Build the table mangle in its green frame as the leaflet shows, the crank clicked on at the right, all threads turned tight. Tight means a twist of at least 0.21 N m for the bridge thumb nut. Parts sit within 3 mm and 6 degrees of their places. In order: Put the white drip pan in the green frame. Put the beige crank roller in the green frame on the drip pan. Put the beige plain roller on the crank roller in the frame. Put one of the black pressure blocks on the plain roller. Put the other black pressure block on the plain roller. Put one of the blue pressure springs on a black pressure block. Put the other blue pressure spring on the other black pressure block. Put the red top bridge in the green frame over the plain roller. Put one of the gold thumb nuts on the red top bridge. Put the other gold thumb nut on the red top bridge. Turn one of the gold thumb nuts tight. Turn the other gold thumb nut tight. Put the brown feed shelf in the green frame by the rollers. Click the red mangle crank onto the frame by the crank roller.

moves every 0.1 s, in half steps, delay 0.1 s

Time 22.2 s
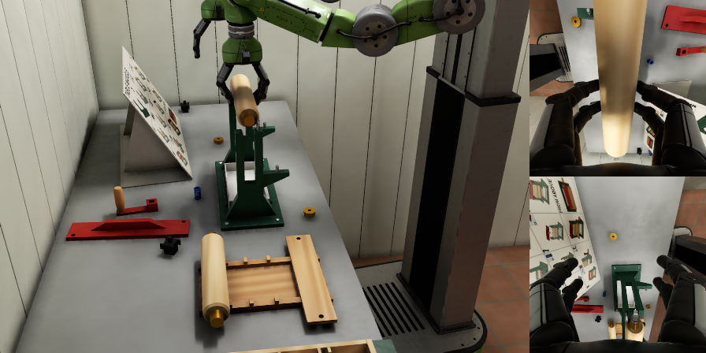C529 R468617642500600500599500511112t518436647i518564647m482564647r482436647e544571645 L486626572500600500401500488043t518529645i518471646m482471646r482529646e560581558

L504514499
L503516501
L503518501
L503522498
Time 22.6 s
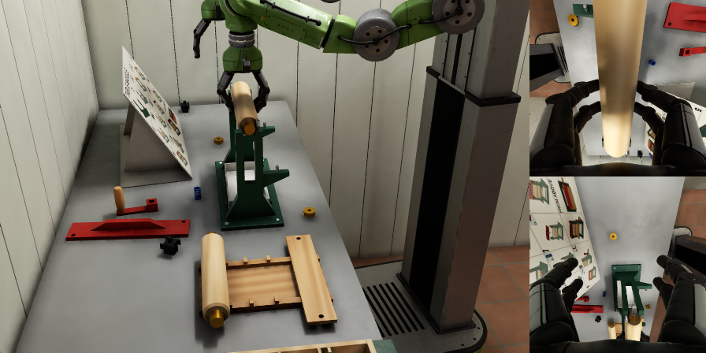C529 R468617642500600500599500511112t518436647i518564647m482564647r482436647e544571645 L486630572500600500401500488043t518529645i518471646m482471646r482529646e561584558

L503534498
L504546499
L504554499
L503558501
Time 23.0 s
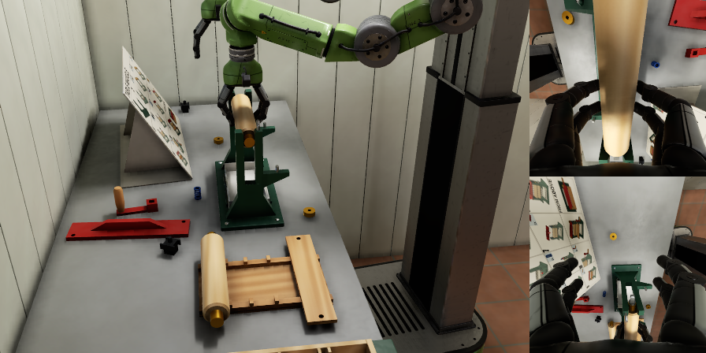C529 R468617642500600500599500511112t518436647i518564647m482564647r482436647e544571645 L486639572500600500401500489043t518529645i518471646m482471646r482529646e561587557

L504560499
L504558499
L504556499
L504554499
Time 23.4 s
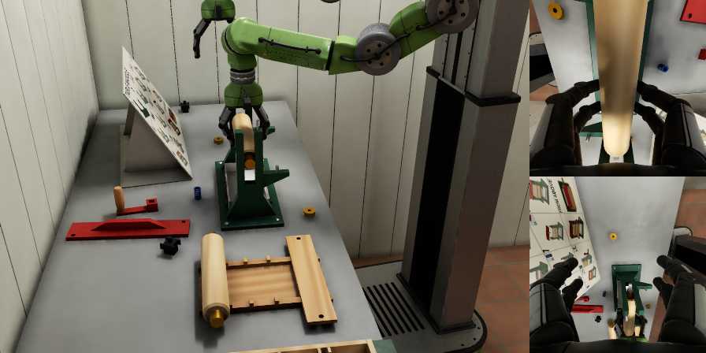C529 R468617642500600500599500511112t518436647i518564647m482564647r482436647e544571645 L486653572500600500401500489043t518529645i518471646m482471646r482529646e562591557

L504540499
L503524498
L503510498
hold
